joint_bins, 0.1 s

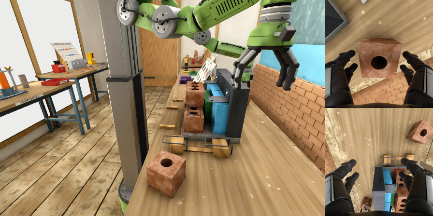R joints 28 -29 89 52 120 147 -87, 414 -376 1048, 0 0 -100, -100 1 0, 103, tips 18 -60 146, 18 59 147, -18 59 147, -18 -60 147. L joints 4 19 31 25 26 -90 -102, 576 231 817, 0 0 -100, 57 82 0, 110, tips 18 63 147, 18 -63 147, -18 -62 147, -18 63 146. Torso joints 832. Base. Camera 219 -834 1167, -16 90 -40, 99 15 -3

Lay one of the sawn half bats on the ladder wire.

128 128 128 128 128 128 128 209 128 128 128 128 128 128 128 128 128 128 128 128 128 128 128 128 128 128 128 209 128 125 128 128 131 128 128 131 128 128 124 128 128 128 128 128
